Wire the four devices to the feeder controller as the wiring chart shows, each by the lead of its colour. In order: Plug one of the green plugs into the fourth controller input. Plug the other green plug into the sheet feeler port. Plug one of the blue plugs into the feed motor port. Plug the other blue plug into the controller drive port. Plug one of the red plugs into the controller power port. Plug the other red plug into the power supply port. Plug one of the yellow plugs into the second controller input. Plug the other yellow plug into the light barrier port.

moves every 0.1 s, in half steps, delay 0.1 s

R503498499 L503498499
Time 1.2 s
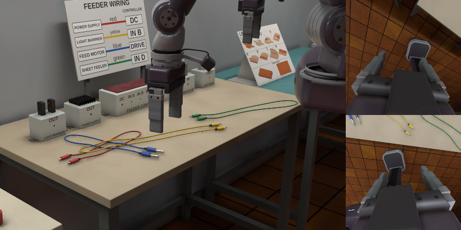C519 R561567628500600500538499592094e603459601 L494588497500600500540500592094e536476500

R503504499 L503504499
R503518499e500518500 L503516499e500518500
R502534501e500536500 L502532501e502534501
R502546501e499544502 L502544501e500546500
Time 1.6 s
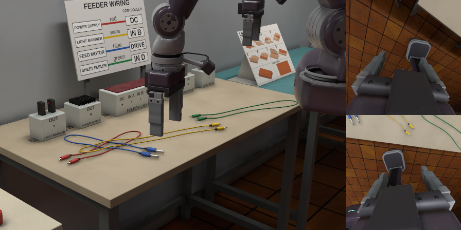C519 R561572628500600500538499592094e602463601 L494594497500600500540500592094e535480500

R502548501e497544503 L502548501e496546500
R504544500e499542502 L503546499e496544498
R504540500e500540500 L503540499e500542500
R503536499e503540499 L503534499e502538501
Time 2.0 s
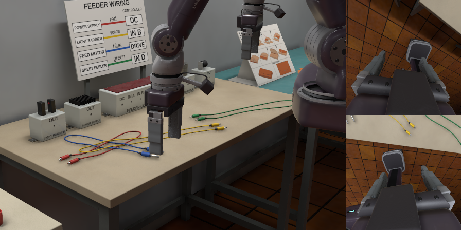C519 R561582629501600500538499592094e602473602 L493603497500600500540500592094e535490500

R503524499e509536495 L504524500e508530501
hold
hold
hold
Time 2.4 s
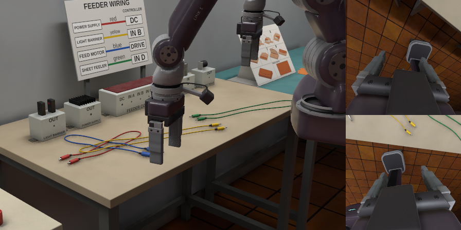C519 R562585628500600500538499592094e603477601 L494606497500600500540500592094e536494500

hold
hold
B501499499
B505496497
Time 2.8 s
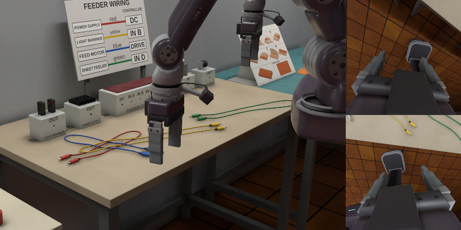C519 R562585629500600500539499592094e603477601 L493607498500600500540500592094e536494500

B513490492
B521482487
B528476482
B534471478
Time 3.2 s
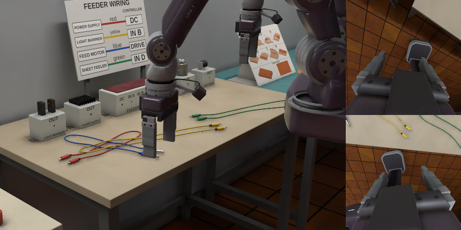C519 R560584640500600501542499591094e600477612 L488606512500600500543500590094e529494513

B539466474
B544462471
R502500501 B547459469
B549457468
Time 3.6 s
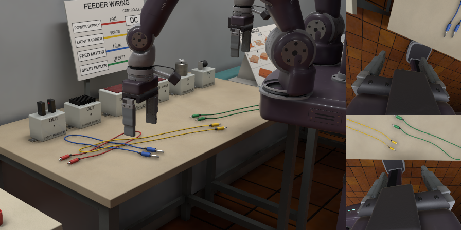C519 R558585667501600501550499587094e596477636 L474607546500600500551500586094e517494543

L501498503 B550456468
B550456467
B548458468
B545461471
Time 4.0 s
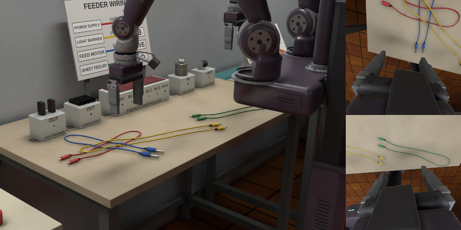C519 R559585703501600500559500581094e593477663 L463607592500600500560500580094e505494579

B541465474
B535470477
B529475481
B522481486
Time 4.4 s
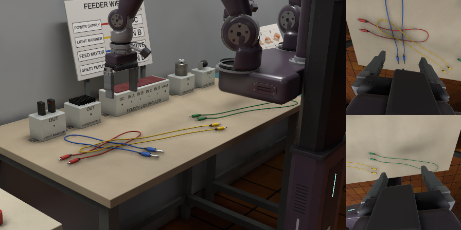C519 R562585723501600500564500577094e594477683 L459606617500600500565500576094e500494606

B514488491
B506495495
hold
hold
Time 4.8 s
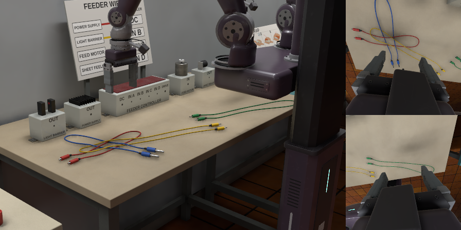C519 R563585728500600500565500576094e594477688 L458606624500600500566500575094e499494613

hold
hold
hold
hold
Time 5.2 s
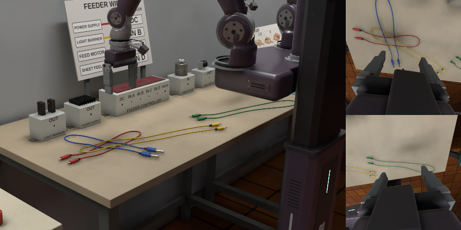C519 R563585727501600500565499576094e593477689 L457607624500600500566500575094e498494613

hold
hold
R498504495500496500460
R491512490500492500460
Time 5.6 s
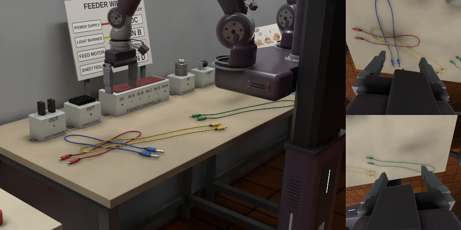C519 R562585727501600500564499577076e593478689 L458606623500600500566500575094e498494613

R483524479500484500460
R475538467500474500474
R465552456499466502500
R456562445499458502500
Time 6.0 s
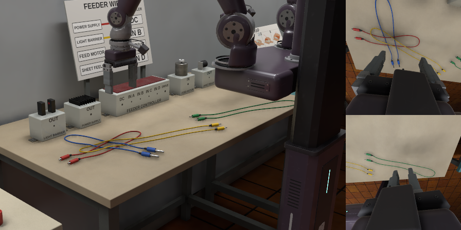C519 R555596719501600500546499589028e587480691 L458607624500600500566500575094e498494613

R447572437499450502500
R443578433501446503500
R442582430501444503500
R440582427499444502500
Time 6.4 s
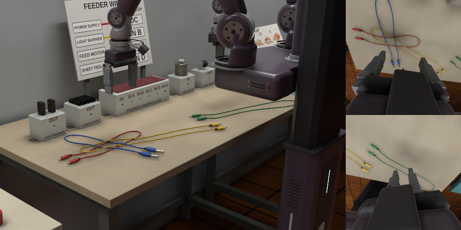C519 R542613704501600501506499600028e569490692 L457607624500600500566500575094e498494613

R439582427498444504500
R440580429498444504500
R446576434499448502500
R452568441498454504500
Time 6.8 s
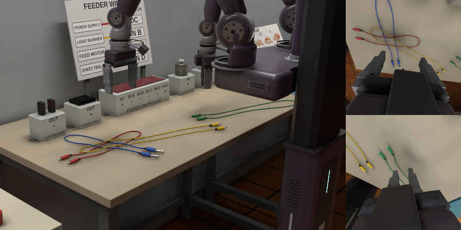C519 R531629691501600501471499596028e551504685 L457607623500600500566500575094e498494613

R460554452498462504500
R469542462498470504500
R480526476497480501500
R490514487499488502500
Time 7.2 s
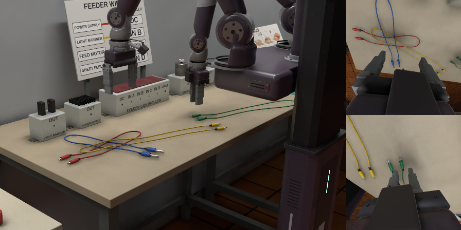C519 R523639683501600500450500586028e543514680 L457607623500600500566500575094e498494613

R497506492499494502500
R500502496
R500500500
hold
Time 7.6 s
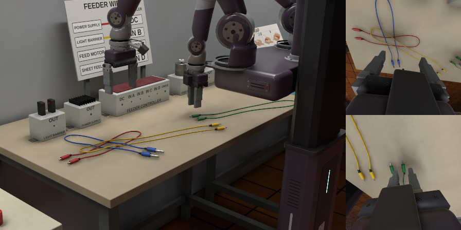C519 R523640682500600500447500585028e542515679 L457607623500600500566500575094e498494613

hold
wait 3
R504498500
R506496501
hold
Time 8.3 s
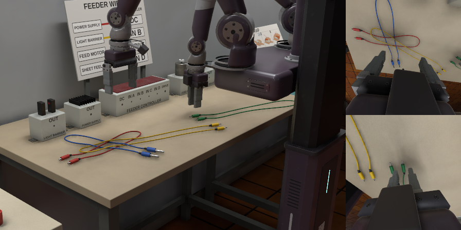C519 R523640682500600500447500585028e543515679 L457607623500600500566500575094e498494613

hold
hold
R504508502
R509516504500502500500
R513530506500504500500
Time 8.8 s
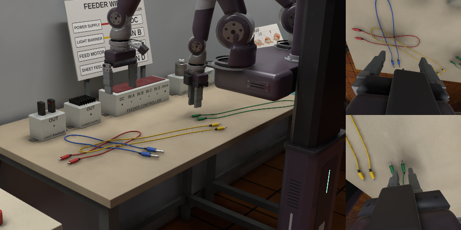C519 R524642682500600500448500585028e542516680 L457607623500600500566500575094e498494613

R513540506499504502500
R509538504
R505530502502502501500
R504520500
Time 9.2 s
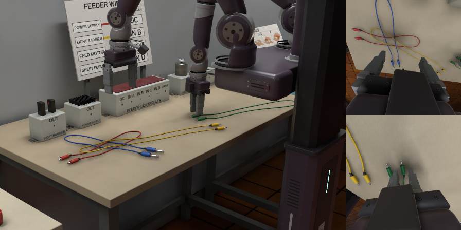C519 R525649683500600500450500586028e539523681 L457607624500600500566500575094e498494613

R503512499
hold
R502502501
hold
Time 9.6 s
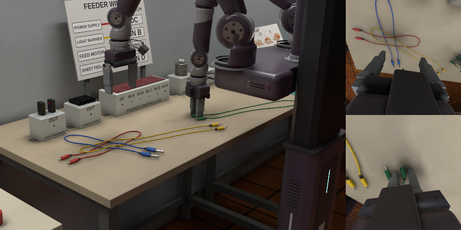C519 R525652683500600500450500587028e539525681 L458607623500600500566500575094e498494613

hold
R502504501 L502498501
R502506501
R502508501
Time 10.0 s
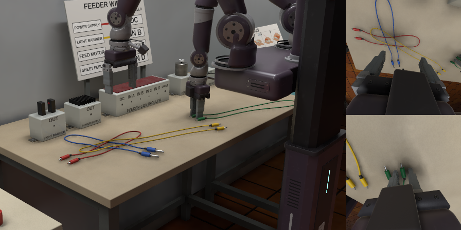C519 R525652683500600500450500587028e538525681 L457607623500600500566500575094e498494613

hold
hold
R502504501
R502500501500500500472
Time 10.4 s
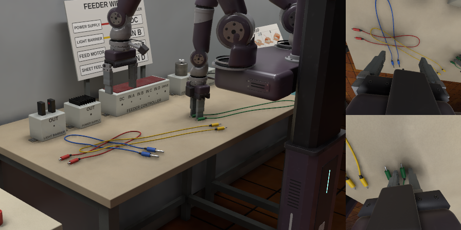C519 R525652683500600500450500587028e538525681 L457607624500600500566500575094e498494613

hold
hold
hold
R503498499
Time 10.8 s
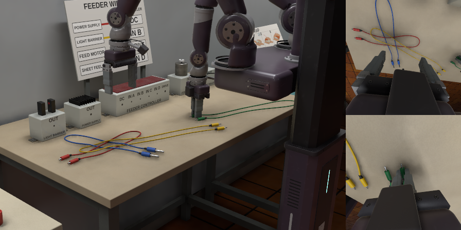C519 R525652683500600500450500587011e539525681 L457607624500600500566500575094e498494613

R503490499
R502476501
R498458505500504500500
R492448512500512500500
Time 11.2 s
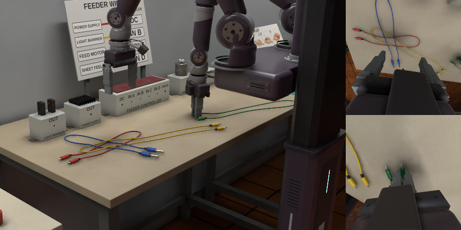C519 R525647683500600500451500587011e540520681 L457607624500600500566500575094e498494613

R483456523500530500500
R474470534500550500500
R467480540500560500500
R464484541500562500500
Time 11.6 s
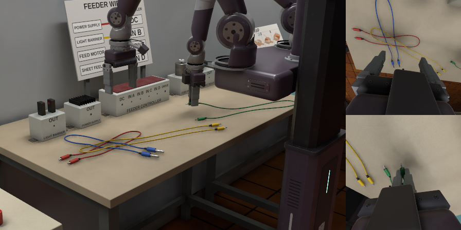C519 R519639690500600500482500598011e543516685 L457607624500600500566500575094e498494613

R464486541500562500500
R464486541499564502500
R466488542499564502500
R463492543502560501500
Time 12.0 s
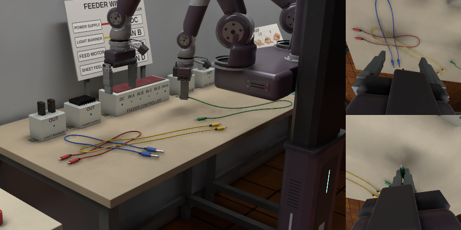C519 R511637699500600500531500595011e542517690 L457607624500600500566500575094e498494613

R455504546502552501500
R448516547500542500500
R453520542499530502500
R460520535501520503500
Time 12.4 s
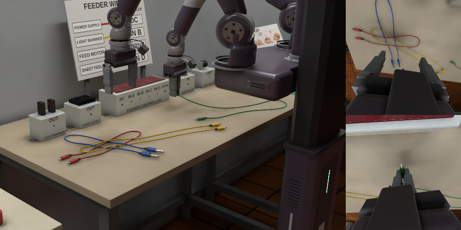C519 R500640709501600500560500580011e539525696 L457607624500600500566500575094e498494613

R474512523501510503500
R485504513
R495500506502500501500
R498500504
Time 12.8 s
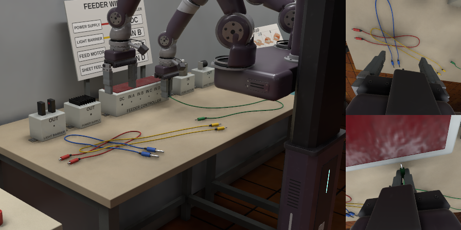C519 R495642713500600500564500577011e537529697 L457607624500600500566500575094e498494613

hold
hold
hold
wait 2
R497498507
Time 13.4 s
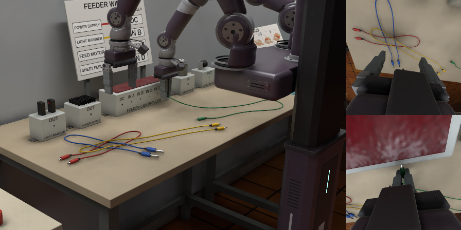C519 R495642713500600501564500577011e537530697 L457607624500600500566500575094e498494613

R492498514
R492498512
R496500509
R494498508
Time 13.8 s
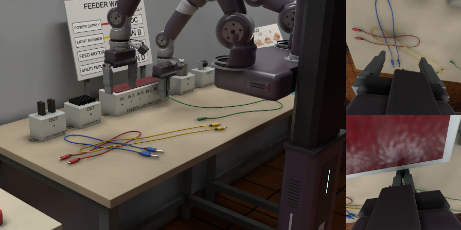C519 R493642715500600500564500577011e537532699 L457607624500600500566500575094e498494613

R491498509
R488496512
R483496514
R482496516
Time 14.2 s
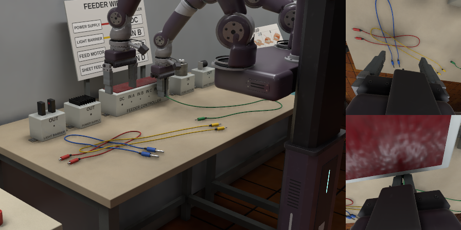C519 R492642717501600500564499577011e536534700 L458607623500600500566500575094e498494613

R482496516
R482496516
R490496509
R496496505502500505500
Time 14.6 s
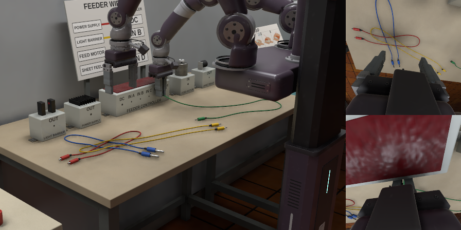C519 R490642718502600500564499577011e536536700 L458606623500600500566500575094e498494613

R500496500
R503496499
R505496498
hold
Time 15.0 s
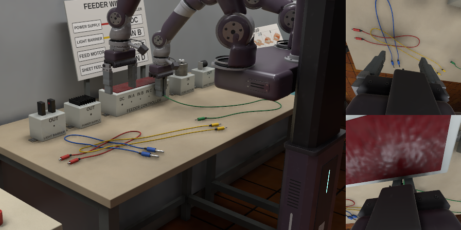C519 R490642718500600500564500577011e536534700 L457607624500600500566500575094e498494613

hold
R505494498500500500517
hold
hold
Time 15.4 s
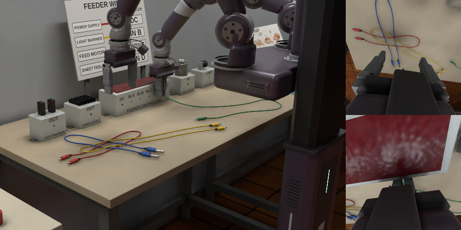C519 R491642718500600500564500577027e536534700 L457607624500600500566500575094e499494613

R503498499
R503494499
R503484499
R512470492
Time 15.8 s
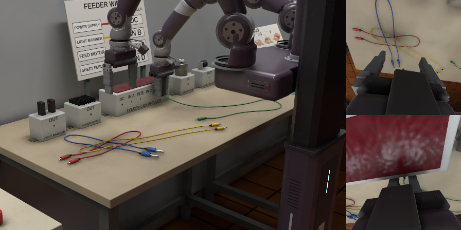C519 R491641718500600500564500577028e537532699 L457607624500600500566500575094e498494613

R526458481
R543460462500492500500
R558472445500478500500
R562486436500460500500
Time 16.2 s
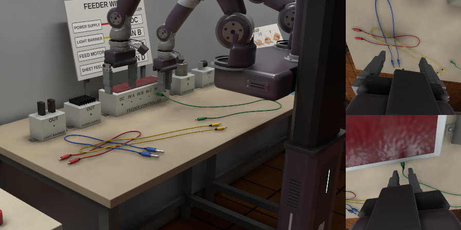C519 R499633710499600500558500581028e541520695 L457607623500600500566500575094e498494613

R557494431501444498500
R553500430499438497500
R553502430498436499500
R553506430498434499500
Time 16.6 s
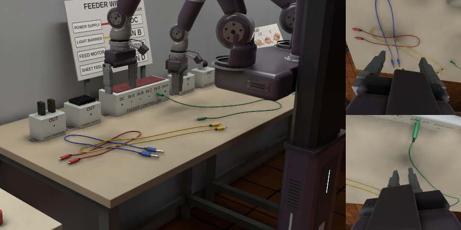C519 R509633696499600500523500597028e544513686 L457607623500600500566500575094e498494613

R554512432501434498500
R553518436501436498500
R548522441498442499500
R543524449498448499500
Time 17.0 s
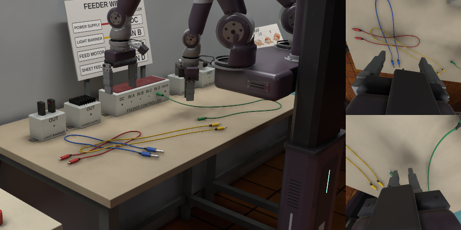C519 R520636681500600501474499597028e544512677 L457607623500600500566500575094e498494613

R535520461500458500500
R527514473500470500500
R518508484498482499500
R510504491498490499500
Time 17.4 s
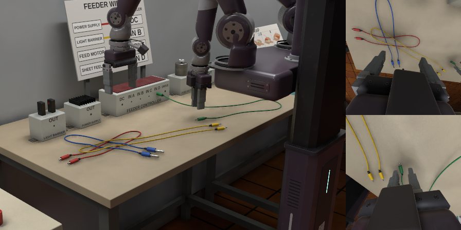C519 R527640673500600500447500585028e544514673 L457607623500600500566500575094e498494613

hold
R503500499
hold
R503498499
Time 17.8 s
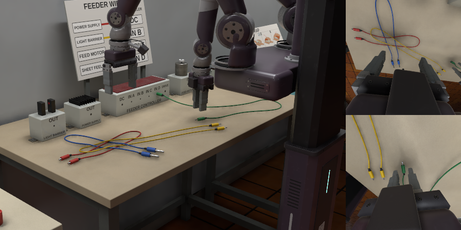C519 R527640673500600500445500584028e544514673 L457607624500600500566500575094e498494613

hold
hold
R505506502500502500500
R509516504500504500500
R515530507502506501500
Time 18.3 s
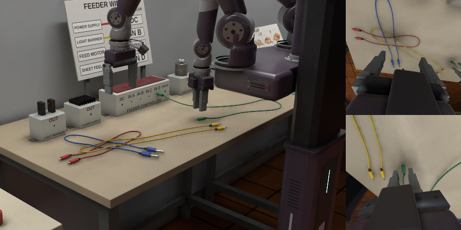C519 R528642673500600500446500584028e543516673 L457607623500600500566500575094e498494613

R516540509502506501500
R513538506499504502500
R505530502499502502500
R503520499
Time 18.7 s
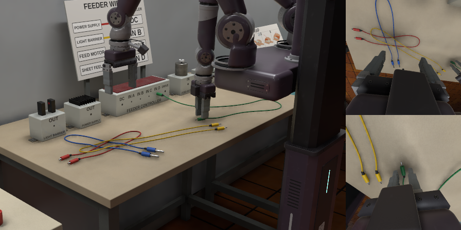C519 R530650674500600500449500586028e540523674 L457607624500600500566500575094e498494613

R503512499
R502506501
hold
hold
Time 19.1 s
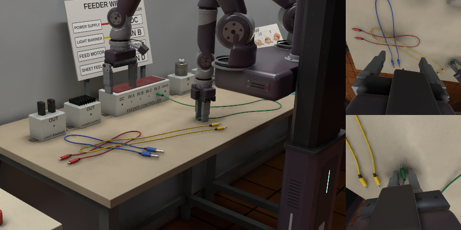C519 R530652674500600500449500586028e539524674 L458607623500600500566500575094e498494613

R502502501
R502500501500500500472
R502498501
R502498501
